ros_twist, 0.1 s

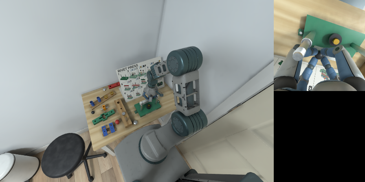R 393 -198 69, 0 0 -100, 49 87 0, 19, tips 0 -19 156, 18 0 157, 0 19 157, -20 0 157. Base. Head -28 52. Camera 7 128 795, 54 -29 -79, -47 -88 0

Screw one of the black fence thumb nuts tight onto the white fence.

twist: {linear: {x: 0.000, y: 0.000, z: 0.000}, angular: {x: 0.01, y: 0.01, z: -0.06}}
gripper: {position: 0.004}
thumb: {thumb_x: 0.000, thumb_y: 0.000, thumb_z: 0.000}
index: {index_x: 0.000, index_y: 0.000, index_z: 0.000}
middle: {middle_x: 0.000, middle_y: 0.000, middle_z: 0.000}
ring: {ring_x: 0.000, ring_y: 0.000, ring_z: 0.000}
cmd_vel: {linear: {x: 0.000, y: 0.000}, angular: {z: 0.00}}
head: {pan: 0.00, tilt: 0.00}
